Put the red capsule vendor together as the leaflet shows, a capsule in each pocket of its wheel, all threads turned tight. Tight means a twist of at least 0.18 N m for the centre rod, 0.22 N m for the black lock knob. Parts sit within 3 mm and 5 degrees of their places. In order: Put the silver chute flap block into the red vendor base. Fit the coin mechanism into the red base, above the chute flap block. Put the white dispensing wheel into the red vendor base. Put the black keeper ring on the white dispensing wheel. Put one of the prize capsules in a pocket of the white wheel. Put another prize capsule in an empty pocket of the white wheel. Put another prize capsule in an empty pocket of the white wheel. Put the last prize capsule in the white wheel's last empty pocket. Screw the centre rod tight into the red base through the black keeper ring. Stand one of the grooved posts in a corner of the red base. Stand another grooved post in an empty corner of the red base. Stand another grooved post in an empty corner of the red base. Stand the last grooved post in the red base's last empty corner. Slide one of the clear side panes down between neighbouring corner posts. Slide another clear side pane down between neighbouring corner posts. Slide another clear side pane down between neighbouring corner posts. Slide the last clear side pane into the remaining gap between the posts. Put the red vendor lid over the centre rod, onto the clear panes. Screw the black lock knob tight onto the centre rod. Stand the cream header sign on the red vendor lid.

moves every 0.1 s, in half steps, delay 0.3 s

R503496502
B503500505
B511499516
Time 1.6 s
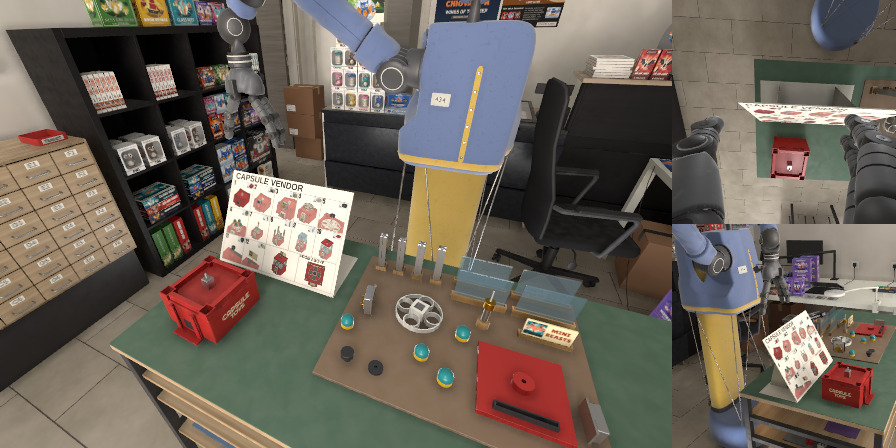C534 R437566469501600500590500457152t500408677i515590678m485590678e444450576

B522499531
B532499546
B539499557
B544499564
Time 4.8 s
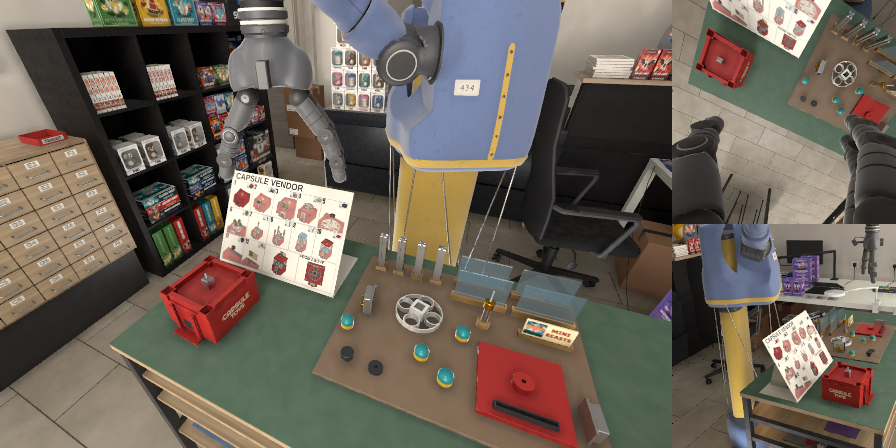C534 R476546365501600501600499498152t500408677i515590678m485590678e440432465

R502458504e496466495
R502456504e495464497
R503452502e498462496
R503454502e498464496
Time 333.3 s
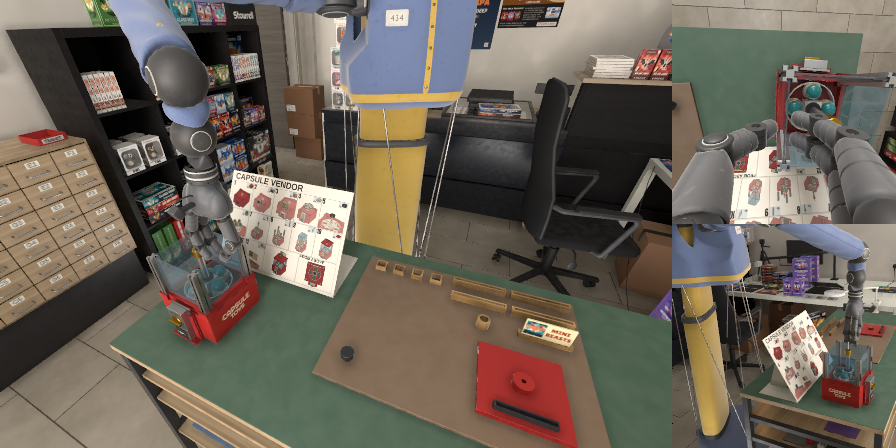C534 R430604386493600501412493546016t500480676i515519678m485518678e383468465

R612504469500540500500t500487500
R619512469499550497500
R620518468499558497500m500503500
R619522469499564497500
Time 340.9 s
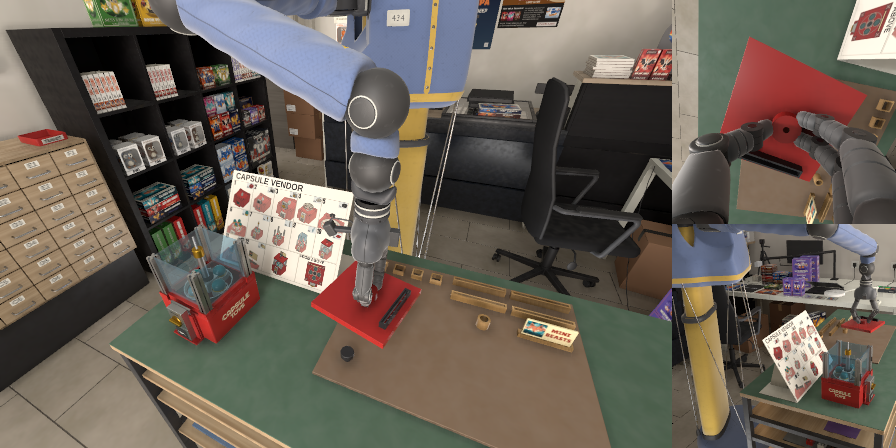C534 R509611364500600502520498598026t500476675i515525677m485524677e432486421

R389454536502430501500e424454560
R391454537503432502500e427454562
R391454537502432501500e432460565
R389456536502432501500e429466573
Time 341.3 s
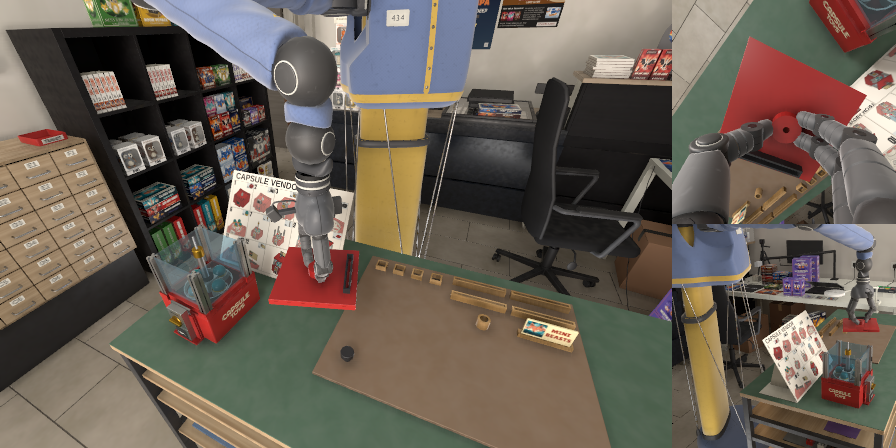C534 R484602372499600502467498594026t500476675i515525677m485524677e412475434

R388454538502434501500e431472577
R388454538502436501500e439472577
R388458538502440501500
R389462536502446501500
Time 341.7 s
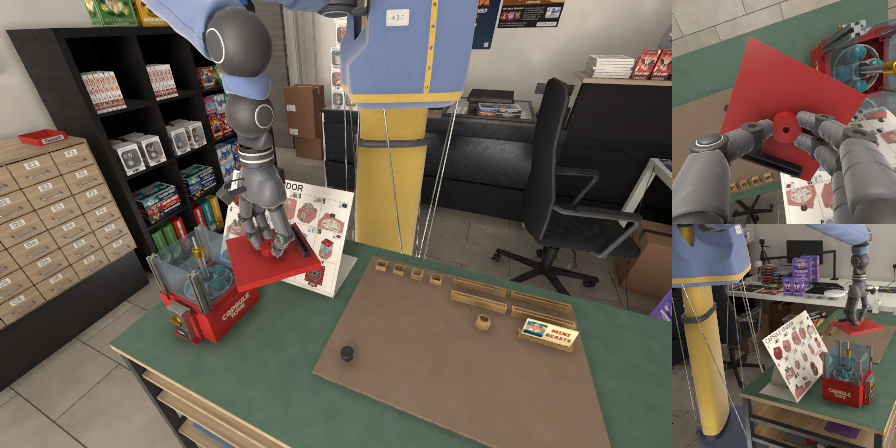C534 R459593380498600501424498565026t500476675i515525677m485524677e395466450

R392468536502458501500
R399480536501468503500e458500570
R414494531501480503500e467506557
R433506525502488501500e478510540
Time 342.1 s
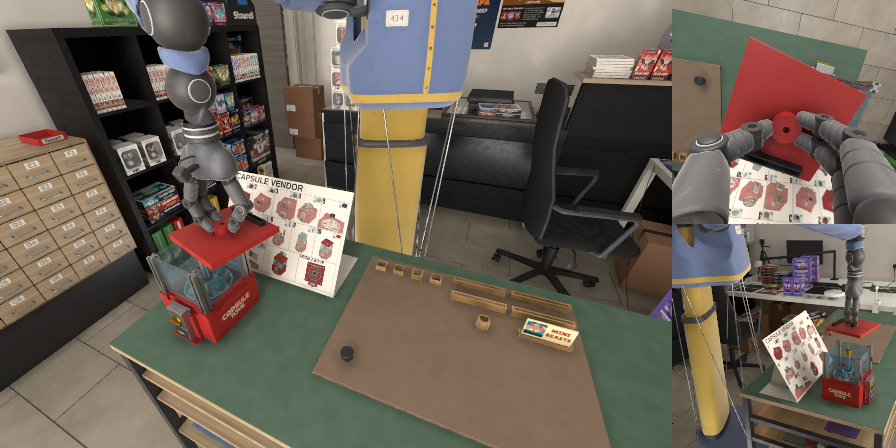C534 R434586388498600501404498527026t500476675i515525677m485524677e381461469

R456514516e487514523
R477516509e494514508
R492512504499500502500e501504498
R501508503e503502495
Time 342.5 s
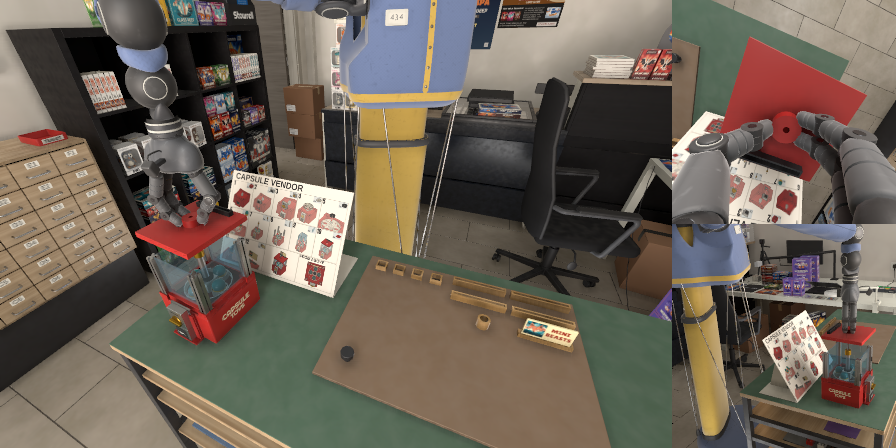C534 R416586394498600501401497513026t500476675i515525677m485524677e373462483

R503500502e502504497
R503496502e499506497
hold
hold
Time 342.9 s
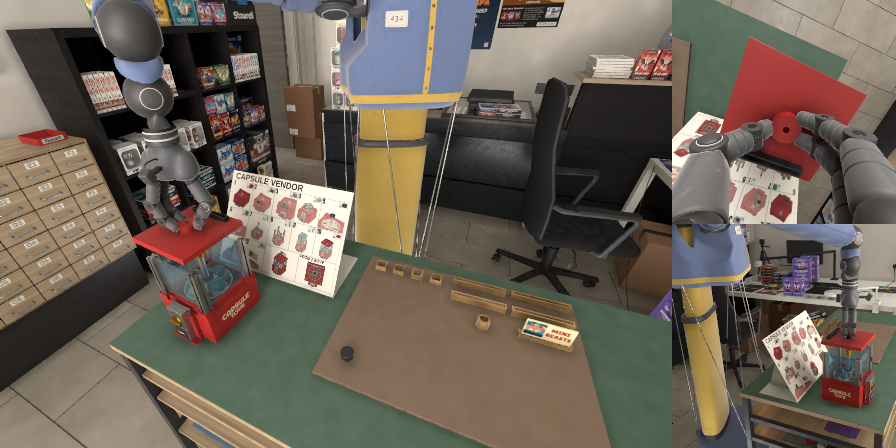C534 R414590394497600501401497513026t500476675i515525677m485524677e372463485

hold
hold
hold
hold
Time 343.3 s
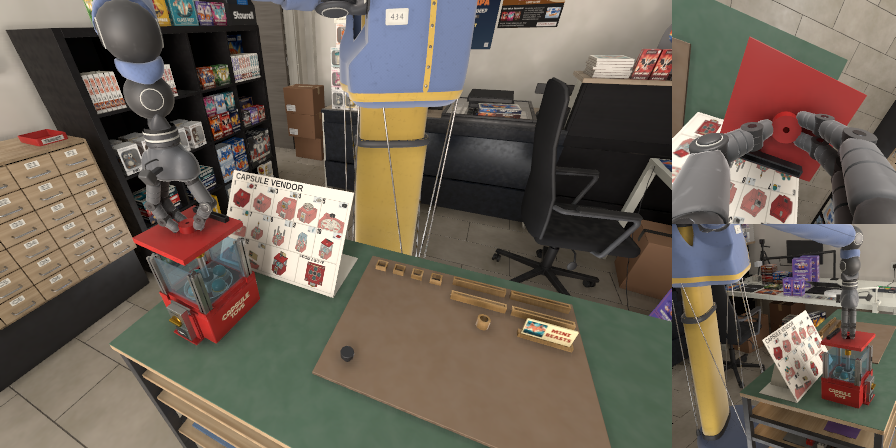C534 R414590395497600501401497513026t500476675i515525677m485524677e372463484

hold
R505494503
hold
hold
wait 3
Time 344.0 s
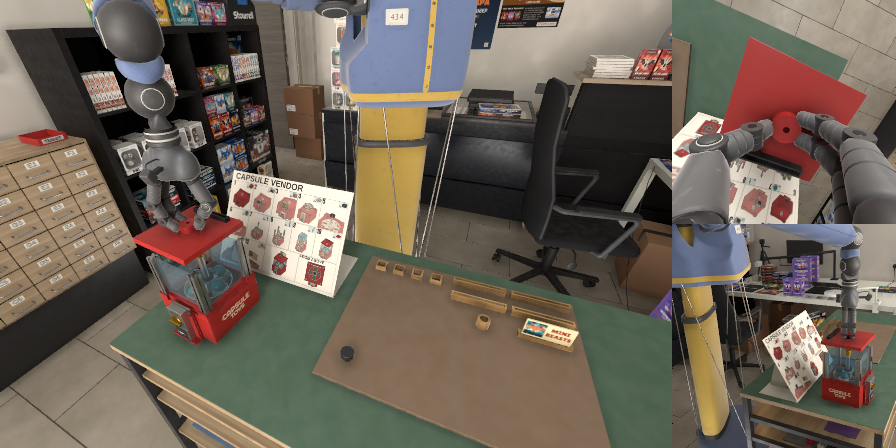C534 R414590394497600500401497513026t500476675i515525677m485524677e372463484

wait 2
R503498502501498498500
R503504502
R503506502501498498500
R503506502
R502504501
R503504502
R503504502
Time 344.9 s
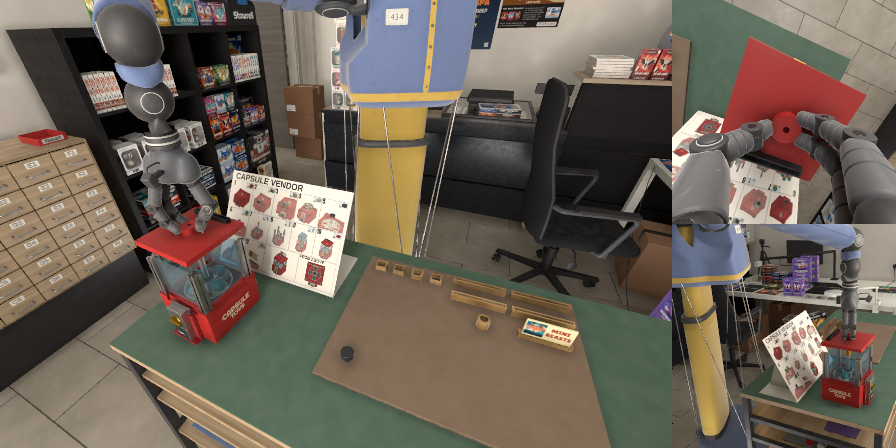C534 R414592395498600501401498512026t500476675i515525677m485524677e373464484

R503506502
R503506502
R502506504
R501504503
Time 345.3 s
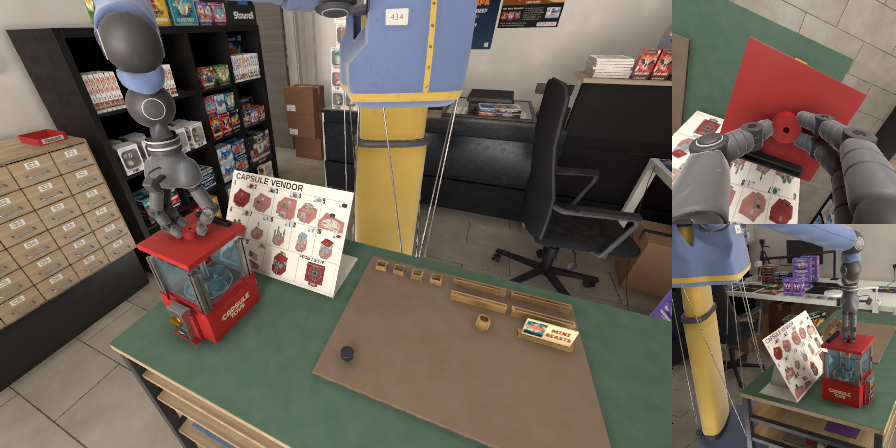C534 R414594394498600501401498511026t500476675i515525677m485524677e373465483

R501504503
R503506502
R503506502
R503506502
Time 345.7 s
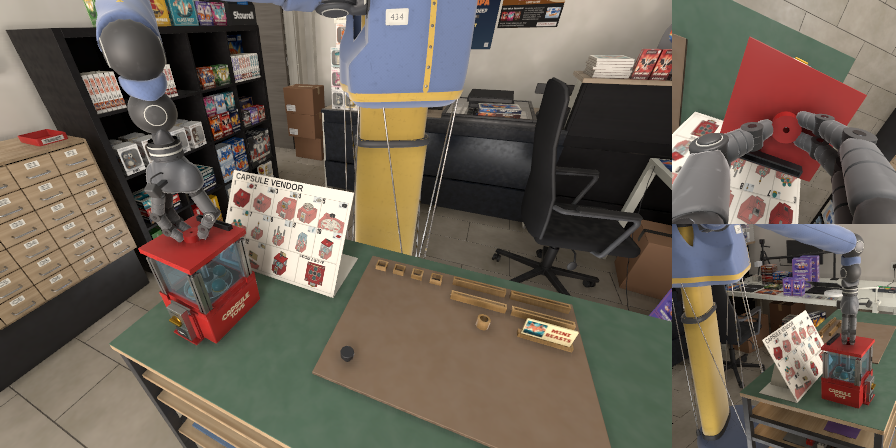C534 R414597394498600501401498511026t500476675i515525677m485524677e373466483

R503506502
R503504502
R502504504
R502504504
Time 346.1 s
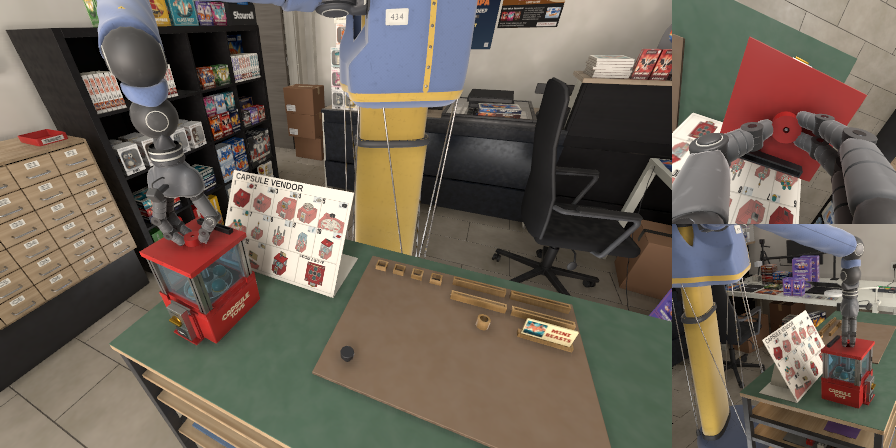C534 R414599394498600501401498511026t500476675i515525677m485524677e373467482

R502504501
hold
hold
Rt500528488m500477491
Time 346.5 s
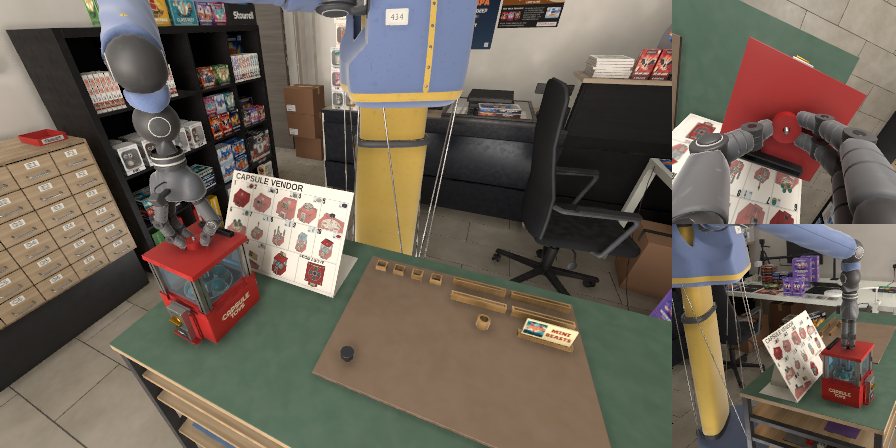C534 R414602395498600501401498511026t500476675i515525677m485524677e373468482

hold
R502498504t500517494i500485496m500486496
Rt500503499i500497499m500498499
Rt500499500i500501500m500501500
R503498502t500498500i500502500m500502500
Rt500497500i500503500m500503500
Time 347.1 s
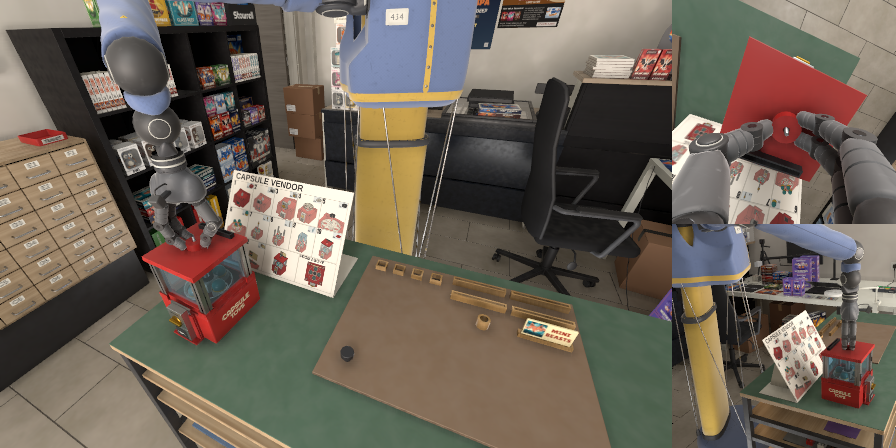C534 R414602394499600501401498511027t500476675i515525677m485524677e373468481

Rt500496500i500503500m500504500
Rt500496500i500503500
Rt500496500
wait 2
R502492501m500499500
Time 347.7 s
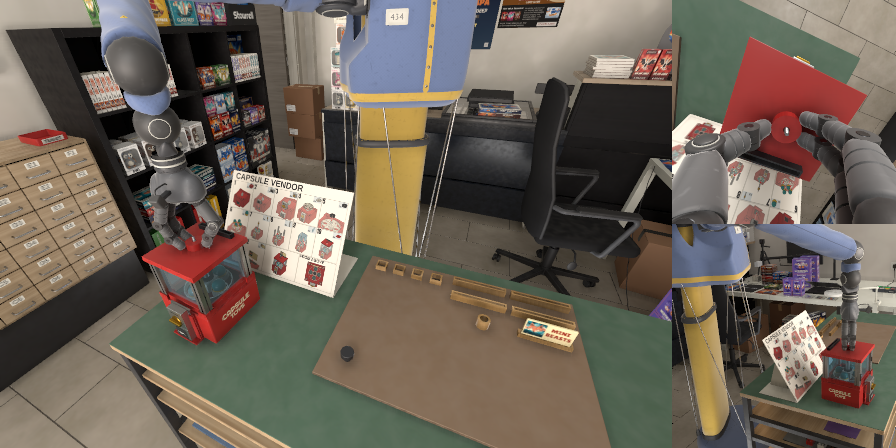C534 R414602394499600501401498511035t500472675i515530678m485529677e373468481

R502478501
R507462500t500499501m500501500
R516452498t500498501i500501500e505480496
R529454493i500500501m500501501
R548460482t500504500i500496500m500497500
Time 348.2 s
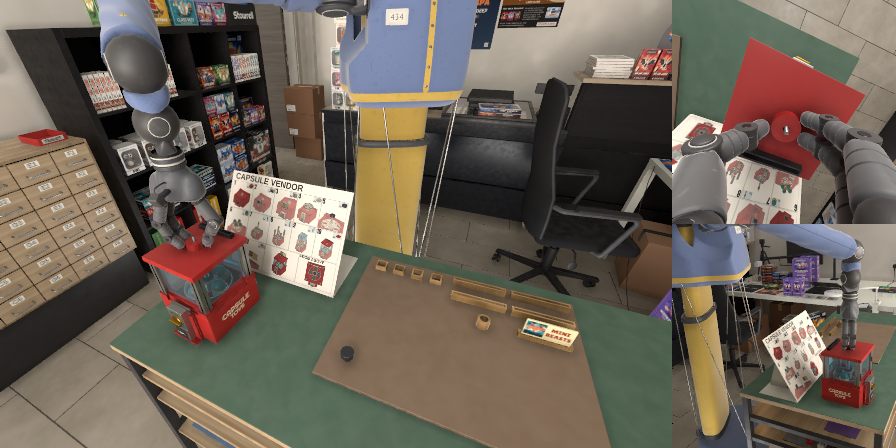C534 R414601394499600501401498511039t500469675i515531678m485530677e373468482

R569472472502496501500t500501500i500499500m500500501
R588492465500494500500t500507499i500494499m500495499
R602512460500494500500t500499500i500501500m500501500
R606528458500494500500t500499501i500501500e559508412
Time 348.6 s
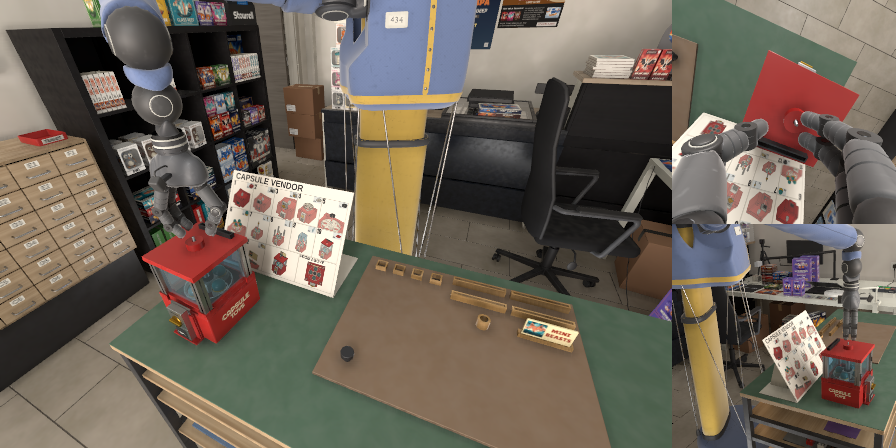C534 R420592392498600501401498511040t500468676i515530678m485530678e375463479

R606538458498494499500t500497501m500502501e564512413
R604544459498492499500
R605548462498492499500
R603550461498492499500
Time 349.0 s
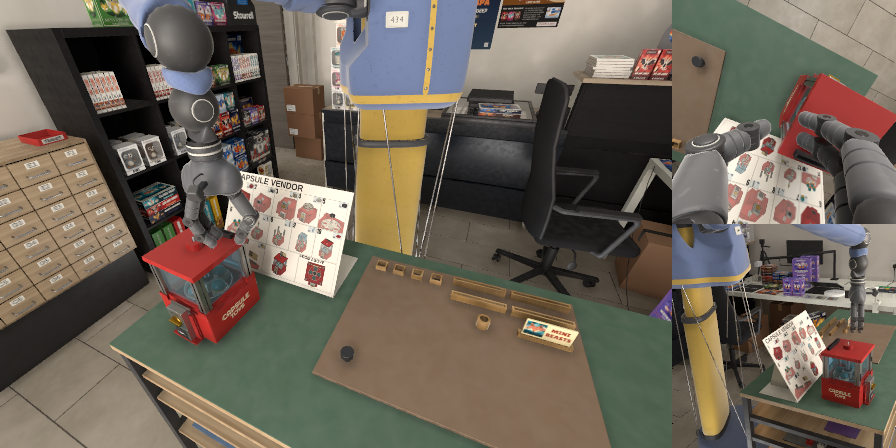C534 R441594383498600502400498507036t500471676i515528678m485529678e386463462

R603550461497492498500
R602554460496492499500
R599558460497492501500e582542432
R597562464498494499500
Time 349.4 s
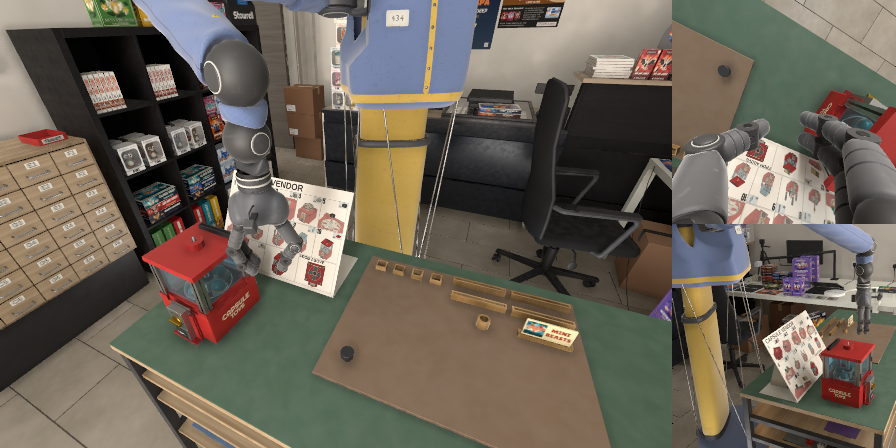C534 R464605373498600502400498501038t500469677i515529678m485530678e401468443

R591568465497494498500
R581574470496494499500
R566578477497496501500
R548574482498496499500
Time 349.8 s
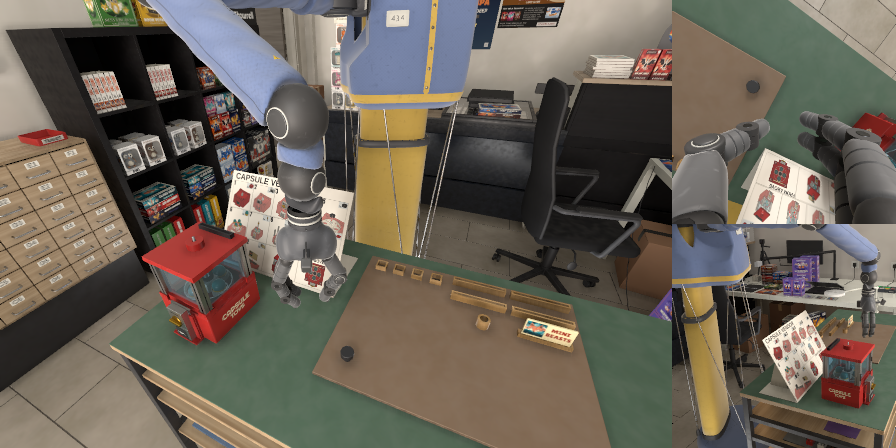C534 R485619364498600501400498496038t500469677i515529678m485530678e419477428

R532564488e542546485
R518550495e531536490
R508534498
R502520501
